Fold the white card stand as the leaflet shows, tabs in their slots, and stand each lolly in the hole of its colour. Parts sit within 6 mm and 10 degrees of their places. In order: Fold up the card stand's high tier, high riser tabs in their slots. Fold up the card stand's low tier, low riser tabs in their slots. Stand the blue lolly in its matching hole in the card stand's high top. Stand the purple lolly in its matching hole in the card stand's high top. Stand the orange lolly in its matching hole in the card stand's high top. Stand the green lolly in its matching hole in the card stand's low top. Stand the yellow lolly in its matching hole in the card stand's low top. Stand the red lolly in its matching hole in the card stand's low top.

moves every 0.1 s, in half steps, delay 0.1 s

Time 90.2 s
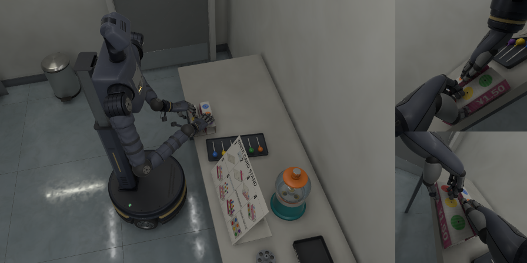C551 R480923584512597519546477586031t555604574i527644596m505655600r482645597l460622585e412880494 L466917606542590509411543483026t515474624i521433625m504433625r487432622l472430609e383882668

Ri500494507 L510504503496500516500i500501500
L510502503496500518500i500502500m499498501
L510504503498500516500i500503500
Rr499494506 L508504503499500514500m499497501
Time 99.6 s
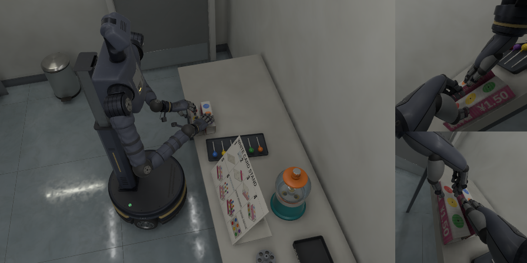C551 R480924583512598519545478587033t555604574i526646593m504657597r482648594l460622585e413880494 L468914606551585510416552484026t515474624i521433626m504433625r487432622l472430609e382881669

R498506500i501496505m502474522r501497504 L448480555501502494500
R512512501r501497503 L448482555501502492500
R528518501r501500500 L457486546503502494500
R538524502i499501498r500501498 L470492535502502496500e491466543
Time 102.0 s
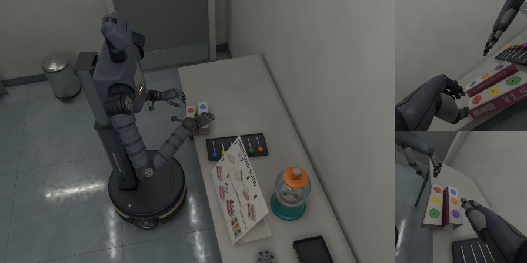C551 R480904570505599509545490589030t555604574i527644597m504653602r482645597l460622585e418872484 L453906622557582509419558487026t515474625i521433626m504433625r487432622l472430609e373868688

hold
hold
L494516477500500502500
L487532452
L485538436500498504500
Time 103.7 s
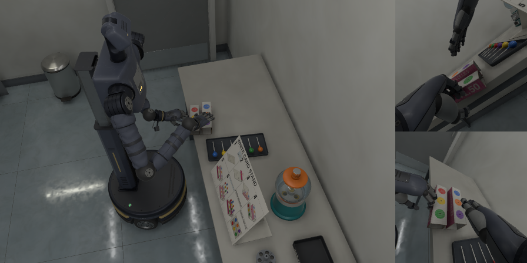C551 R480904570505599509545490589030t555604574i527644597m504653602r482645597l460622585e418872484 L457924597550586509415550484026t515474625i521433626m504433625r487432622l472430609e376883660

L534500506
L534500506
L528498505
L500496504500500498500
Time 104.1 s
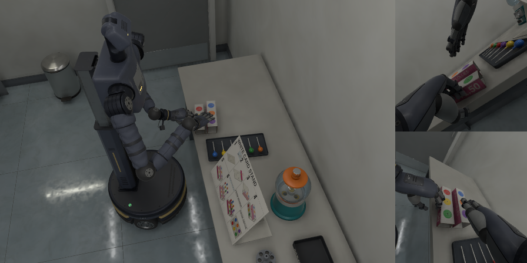C551 R480904570505599509545490589030t555604574i527644597m504653602r482645597l460622585e418872484 L465924598550586509415550484026t515474625i521433626m504433625r487432622l472430609e380884660

L472490503500500496500
L455478507503500494500e478488520
L452468515503500492500
L455462525501500492500
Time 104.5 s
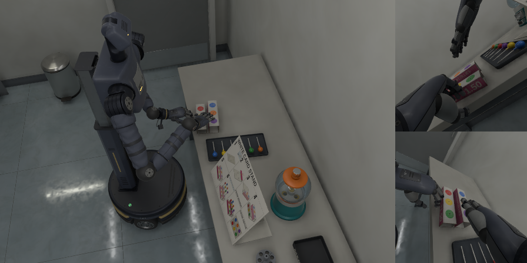C551 R480904570505599509545490589030t555604574i527644597m504653602r482645597l460622585e418872484 L463922599551586509416552484026t515474625i521433626m504433625r487432622l472430609e377883662

L461460528501500494500
L471466525500500496500
L480476518500500496500
L489488509
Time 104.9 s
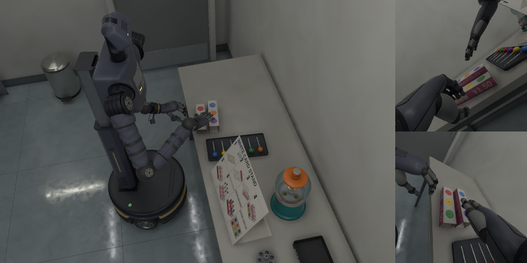C551 R480904570505599509545490589030t555604574i527644597m504653602r482645597l460622585e418872484 L454913604555583510419556485026t515474625i521433626m504433625r487432622l472430609e372878670

hold
hold
R500502500
R500510500e498514504 L500510500e502510498
R500524502e498528504 L500524500e502526500
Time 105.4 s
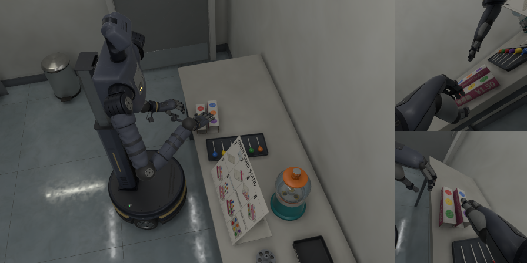C551 R480904570505599509545490589030t555604574i527644597m504653602r482645597l460622585e418872484 L452911606557582510420557485026t515474625i521433626m504433625r487432622l472430609e371877671

R500532500e500534502 L500532500e500534500
R500526500e500528500 L500526500e500528500
L500512500
hold
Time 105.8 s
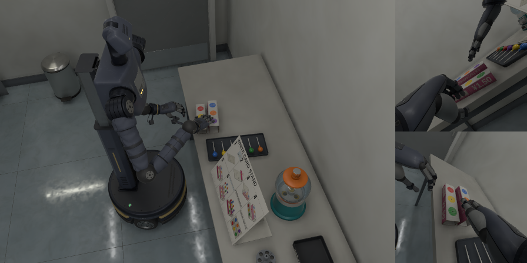C551 R480910570505599509545490589030t555604574i527644597m504653602r482645597l460622585e418879484 L452917606557582510420557485026t515474625i521433626m504433625r487432622l472430609e371883671

hold
hold
hold
Rt503498501i500498502
Rt519481511i499490510m501493506r500491509l500499501
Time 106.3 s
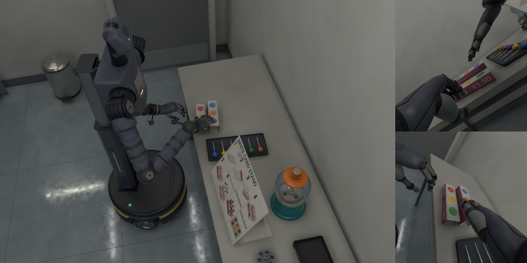C551 R480910570505599509545490589030t555604574i527644597m504653602r482645597l460622585e418879484 L452917606557582510420557485026t515474625i521433626m504433625r487432622l472430609e371883671

Rt522453530i498480518m501480516r502451524l501483512
Rt501424544i498473522m502463521r506409504l510441515
Rt457409540i498474517m501462516r507409465l518420486
Rt441426523m501475508r505444451l515438464
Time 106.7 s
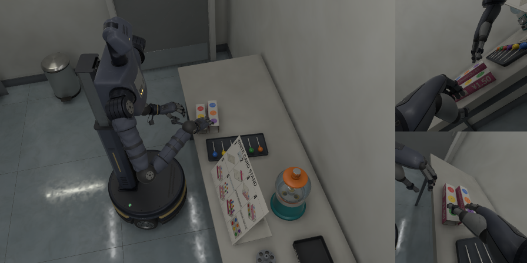C551 R480910570505599509545490589044t576577592i525630610m505641613r483616617l461613594e418879484 L452917606557582510420557485026t515474625i521433626m504433625r487432622l472430609e371883671

Rt457458505i499490505m500488502r502484466l512473462
Rt481480497r501498489l506497483
Rt491493497i500497501r501499494l502500494
R500500496500502500500t494505500i500491502m500494500r500500495l501501496 L504498496
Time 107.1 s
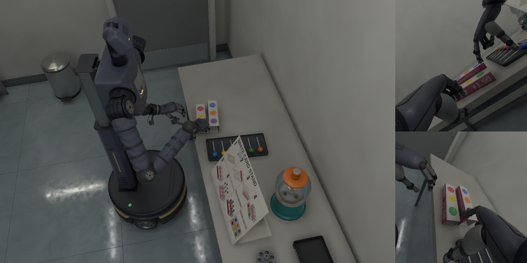C551 R480910570505599509545490589096t522493625i524608623m506608625r490540572l478538565e418879484 L452917606557582510420557485026t515474625i521433626m504433625r487432622l472430609e371883671

R499500486502512500500t495515501i500487501m500487500 L522492484502506502500
R499500476504522500500t498515501i500486501m500487500 L539486470501512506500
R503500472506530499500t499511500i500489500m500487500 L552480463499520510500
R507498475508534499500t500508500i500488500m500488500 L560478468499528512500
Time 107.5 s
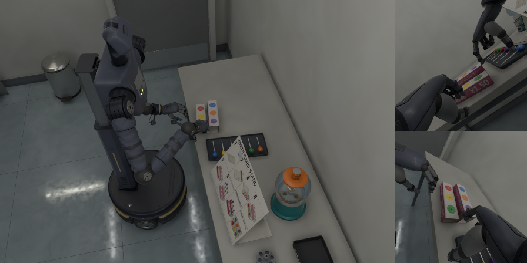C551 R480910567505599510553488584079t515502625i524594625m506596625r490540567l479539560e414879483 L456916602555583508418556489026t515474625i521433626m504433625r487432622l472430609e374885669

R506498479508536499500t500511500i500489500m500488500 L556478480501532512500
R508498481506536499500t500513500i500489500m500488500 L547480489499534514500e566500539
R508498483506536499500t500501500i500500499m500499500 L541480496497534514500
R510496483506536501500t501512498i500494499m500494499r500501498l500500499 L538482500497534514500
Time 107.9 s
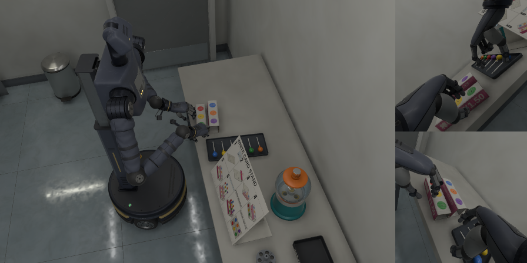C551 R481910563509599514570484569056t515511625i524581626m506583625r490540567l479539560e405881483 L467912597548587498413549506026t515474625i521433626m504433625r487432622l472430609e386887673

R510496483506536501500t500501500i500496500m500496500r500501500l500500499 L538482504497534514500
R512496483506536499500t500503500l500499500 L536484506497534514500
R512498483506536499500t500501500i500499500m500499500l500500501 L533484510497534514500
R512498483506536501500t501519496i499492498m500492498r500500498l500500499 L531484511495534514500
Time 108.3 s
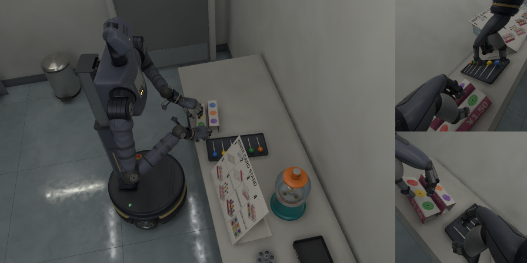C551 R484909559513598516587481546042t515519624i524575625m506577625r490540566l479539559e397886490 L475908597537592485413540528026t515474625i521433626m504433625r487432622l472430609e402882685

R512498483506536501500t501500500i500499500m501500500r500499500l500501500 L531484513495534514500
R514498481506536501500t501508499i500495500m500495500r500500498l500500499 L531486515495534514500
R516498482506536501500t499490502i501504501m500502501r500500501l500500501 L530486517493534513500
R518500480504536500500t499494501m500501501 L530484519493534513500
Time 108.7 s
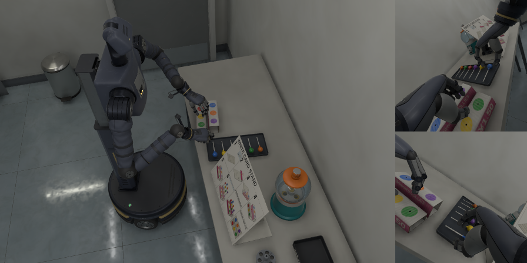C551 R487908555518597517596479520031t516527623i523571625m506573624r490540566l478539559e391890499 L482905599523594475419533549026t515474625i521433626m504433625r487432622l472430609e418869698

R523500476504536500500 L530486521493534513500
R523500476504534502500l501500500 L530486523491532511500
R520502478504528502500e507506529 L524488521491526509500e552418522
R518504478502522500500e511502507 L520490518493520507500
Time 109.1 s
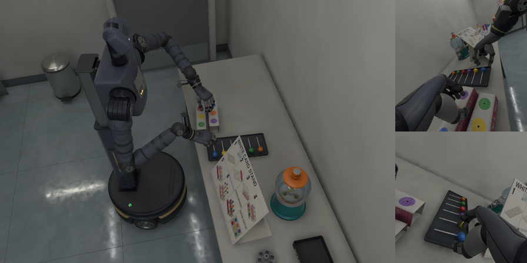C551 R492908550521596515597480489040t515520624i524574625m506574625r490540566l478539560e389893511 L488901604505594465433529569026t515474625i521433626m504433625r487432622l472430609e432851706

R518502478502518500500e514502499 L518492518495518506500
R520502478502516500500e516502502 L520492520493520505500
R522506478502514500500e516500504 L524490523492524503500
R522506480500512500500 L524488523492526503500
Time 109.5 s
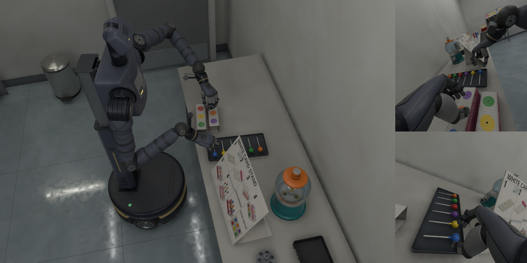C551 R496909545523596514595481474040t515520624i524574625m506574626r490540566l479539559e392893512 L493899608495592461443530576026t515474625i521433626m504433625r487432622l472430609e439839708

R516504486 L525486527490530501500
L529486533486532499500
L532486536485532494500
L534488538485532492500
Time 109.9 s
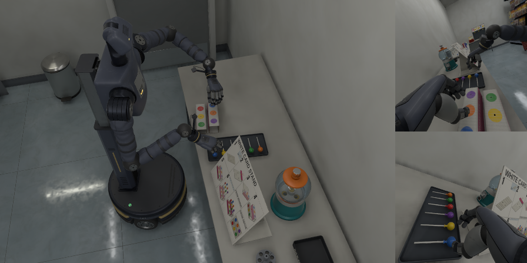C551 R500910542524596513593481469040t515520624i524574625m506574626r490540566l479539559e394893512 L498896614486588456460536584026t515474625i521433626m504433625r487432622l472430609e439844706

L534492538487532487500
L532496536488530483500
L531502531490528479500
L531510525492526477500
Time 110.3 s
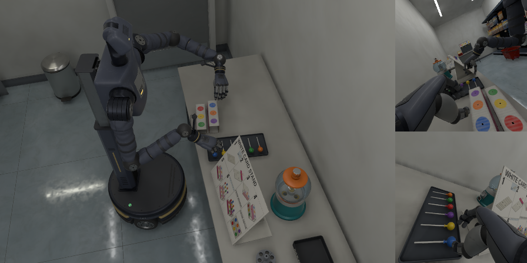C551 R500910542524596513593481469040t515520624i524574625m506574626r490540566l479539559e394893512 L506894622483585450485548586026t515474625i521433626m504433625r487432622l472430609e444849700

L529522513494522477500
L524536501496520477500
L515540490500514484500
L506536485501508490500
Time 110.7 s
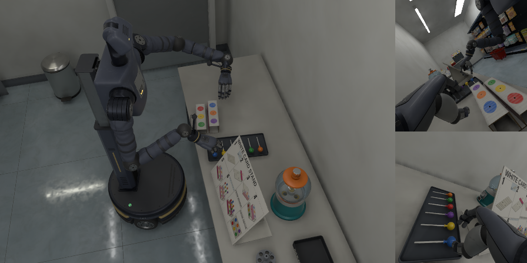C551 R499910542524596513593481469040t515520624i524574625m506574626r490540566l479539559e394893512 L512897626488585448506553585026t515474625i521433626m504433625r487432622l472430609e451852692

L499522490
L498508496
hold
hold
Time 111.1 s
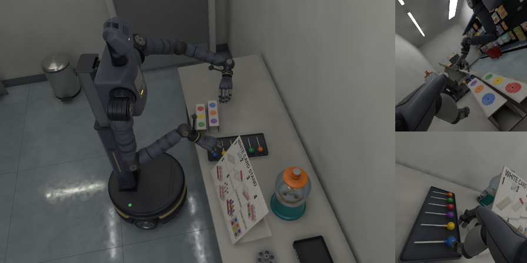C551 R499910542524596513593481469040t515520624i524574625m506574626r490540566l479539559e394893512 L513904623490585449514552584026t515474625i521433626m504433625r487432622l472430609e453855688

R500522500t500503500i500497500m500497500
R502542500t501505499i500499500m500498499
R500548502t501513497i499495499m500494498r500500498l500500498
R500544500t500503500i500499500m500498500r500500499l500499500
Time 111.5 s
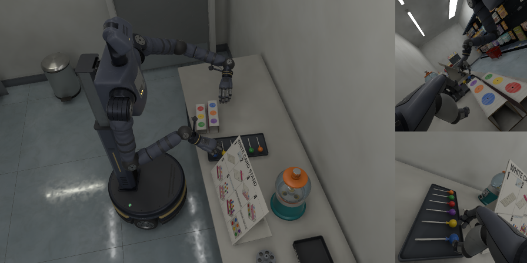C551 R500916542524596513593481469034t515523624i524573625m506572625r490540566l479539559e393894513 L513904623490585449514552584026t515474625i521433626m504433625r487432622l472430609e453855688

R500538500t500507499i499496499m500496499r500500498l500500499
R500530500t499494502i500501501m500502501r500500501l500500501
R500516500
hold
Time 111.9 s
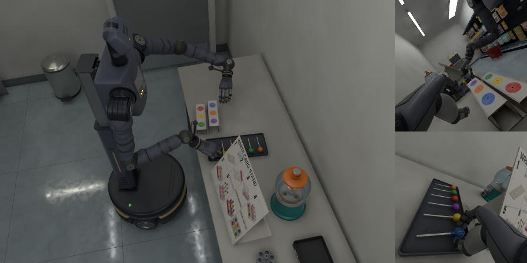C551 R500923542524596513593481469028t515527624i523570625m506570625r490540565l479539559e391894513 L513904623490585449514552584026t515474625i521433626m504433625r487432622l472430609e453855688

Rt500497500
hold
Rt500505500i500495500m500496500
Rt500511500i500488500m500488500
Rt501505499i500497499m500498499
Rt501512497i499494498m500495498r500500498l500501498
